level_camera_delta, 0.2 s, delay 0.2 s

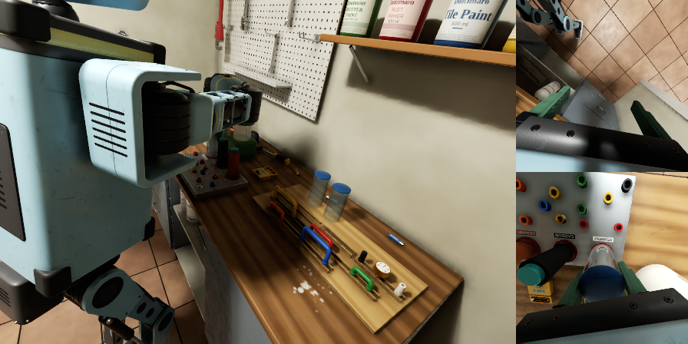R -147 410 990, 0 100 0, -77 0 64, 58. L -688 339 914, 1 100 0, -91 1 42, 110. Base. Camera 538, 6 50 86, 99 -12 0

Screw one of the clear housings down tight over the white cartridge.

R498500500500602501496 L500500500 B500500500
